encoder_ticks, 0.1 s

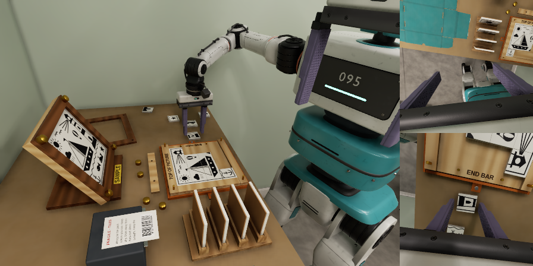R joints 81 99 -95 125 83 -78 -50, 291 -435 890, 0 0 -100, 97 -23 0, 59. L joints 143 28 -104 95 138 -98 66, 358 105 1237, 0 0 -100, 0 -100 0, 128. Torso joints 388. Base. Camera 708 259 1391, -46 -71 -53, -85 52 5
2965,3173,969,3471,2995,1163,1483,59,3680,2362,863,3134,3613,930,2793,128,388,0,0,2048

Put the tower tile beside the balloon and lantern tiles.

2951,3168,957,3466,2981,1187,1487,59,3680,2362,863,3134,3613,930,2793,128,388,0,0,2048
